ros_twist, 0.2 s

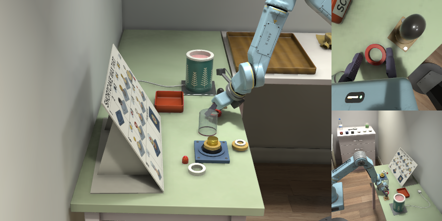R 590 -66 18, 44 -39 -81, -67 -74 -1, 59. Camera 753 1462 782, 1 -89 -46, -100 -2 1

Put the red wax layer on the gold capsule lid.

twist: {linear: {x: 0.007, y: 0.006, z: 0.001}, angular: {x: 0.00, y: 0.00, z: 0.00}}
gripper: {position: 0.059}
